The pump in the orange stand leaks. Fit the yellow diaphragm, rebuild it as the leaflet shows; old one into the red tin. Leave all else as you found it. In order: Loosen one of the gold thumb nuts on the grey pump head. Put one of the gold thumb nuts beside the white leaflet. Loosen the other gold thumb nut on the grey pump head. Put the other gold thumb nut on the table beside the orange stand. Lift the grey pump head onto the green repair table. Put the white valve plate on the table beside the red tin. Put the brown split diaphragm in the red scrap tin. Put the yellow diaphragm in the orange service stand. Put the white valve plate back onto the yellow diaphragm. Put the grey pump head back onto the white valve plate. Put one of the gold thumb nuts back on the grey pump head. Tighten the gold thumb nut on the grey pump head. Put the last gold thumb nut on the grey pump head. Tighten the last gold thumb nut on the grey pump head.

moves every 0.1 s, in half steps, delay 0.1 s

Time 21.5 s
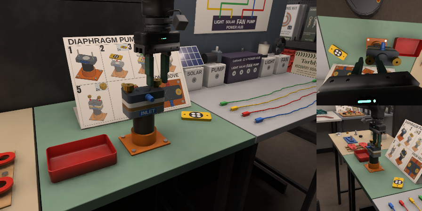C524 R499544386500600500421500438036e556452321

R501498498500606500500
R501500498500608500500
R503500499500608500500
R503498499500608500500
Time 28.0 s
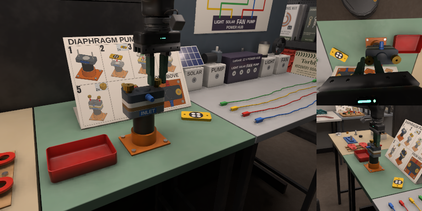C524 R499544385500600500420500440025e556452320

hold
hold
hold
R501498498500508500500
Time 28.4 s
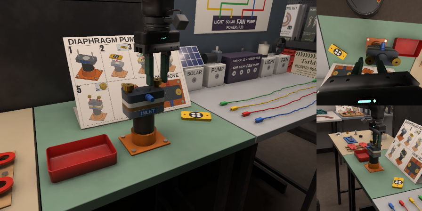C524 R499544386500600500423500436036e556452321

R501498498500546500500
R503500499500588500500
R503500499500606500500
R501498498500608500500
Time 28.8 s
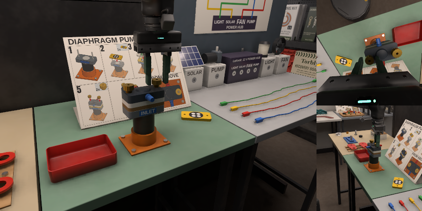C524 R499544386500600500403500476036e556452321

R501498498500608500500
R501498498500608500500
R503498499500610500500
R503498499500610500500
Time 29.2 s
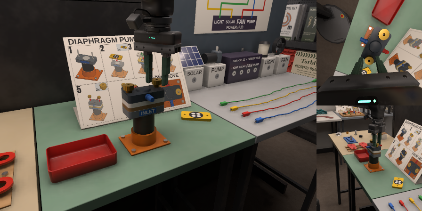C524 R499544386500600500417500556036e556452321

R503500499500608500500
R501500498500608500500
R501498498500608500500
R501498498500608500500
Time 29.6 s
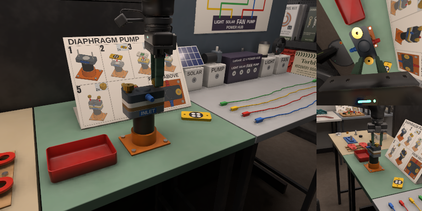C524 R499544386500600500485500599036e556452320

R503498499500610500500
R503500499500610500500
R501500498500608500500
R501498498500608500500
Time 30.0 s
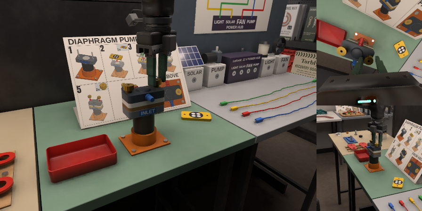C524 R499544386500600500564500577036e556452320

R501498498500608500500
R503498499500608500500
R503500499500610500500
R503500499500610500500
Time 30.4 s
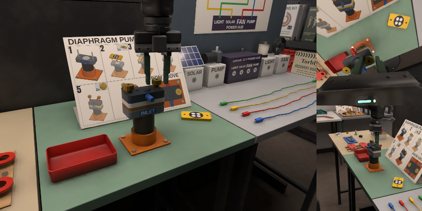C524 R499544386500600500600500495036e556452320

R501498498500608500500
R501498498502608501500
R501498498502608501500
R501498498500608500500
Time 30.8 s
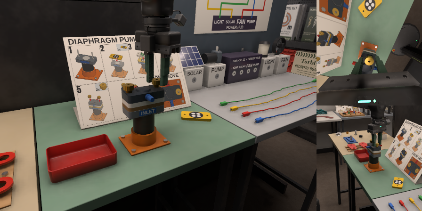C524 R499544386500600500571500430036e556452320

R503498499499610502500
R503500499500610500500
R503498499500608500500
R501500498502600501500
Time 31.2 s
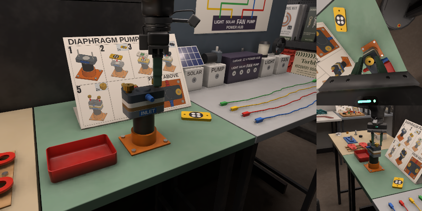C524 R499544386500600500496500400036e556452321

R501498498502562501500
R501498498500522500500
hold
R503500499500500500464
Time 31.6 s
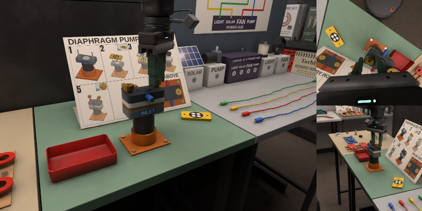C524 R499544386500600500458500409036e556452320

hold
hold
R501498498
hold
hold
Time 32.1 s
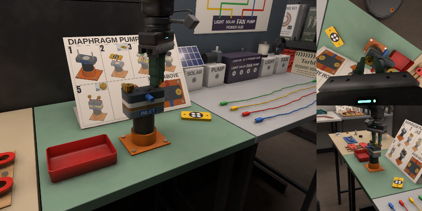C524 R499544385500600500458500409026e556452320

hold
hold
R503498499500454500500
R503498499500408500500
R503498499500392500500
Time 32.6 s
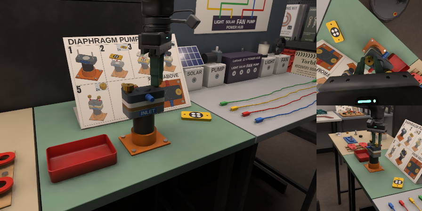C524 R499544385500600500482500402025e556452320

R503498499500390500500
R503498499500392500500
R503498499500392500500
R503496499500390500500
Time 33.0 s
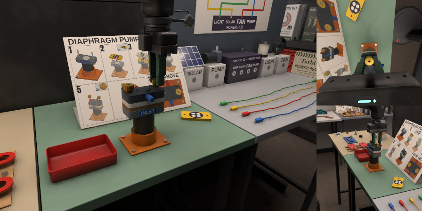C524 R499544385500600500560500420025e556452320

R503496499500390500500
R503496499500392500500
R503496499500392500500
R503496499500392500500
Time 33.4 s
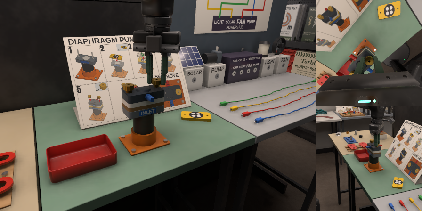C524 R499544386500600500600500491025e556452320

R504496498500390500500
R504496498500390500500
R504496498500392500500
R504496498500392500500
